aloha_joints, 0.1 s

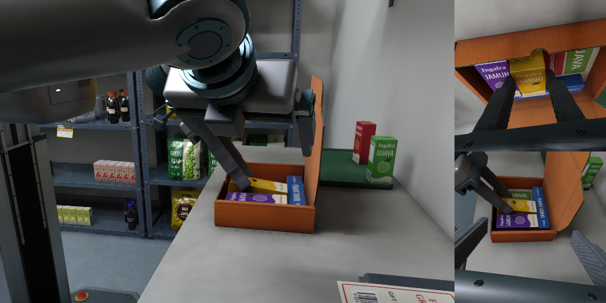R joints 66 68 -59 94 -52 69 -61, 609 -320 1049, 15 80 -58, 98 -18 0, 128. L joints 99 -5 -111 107 -122 82 -60, 574 -135 923, 60 0 -80, 0 100 0, 47. Torso joints 697. Base. Camera 636 -774 1166, -14 95 -28, 99 15 0
[1.729, -0.095, -1.946, 1.867, -2.138, 1.434, -1.048, 0.36, 1.155, 1.186, -1.025, 1.649, -0.913, 1.212, -1.062, 1.00, 0.697, 0.000, 0.000, 0.000]

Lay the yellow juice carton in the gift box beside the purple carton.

[1.725, -0.105, -1.935, 1.829, -2.115, 1.418, -1.078, 0.34, 1.155, 1.186, -1.025, 1.649, -0.913, 1.212, -1.062, 1.00, 0.697, 0.000, 0.000, 0.000]
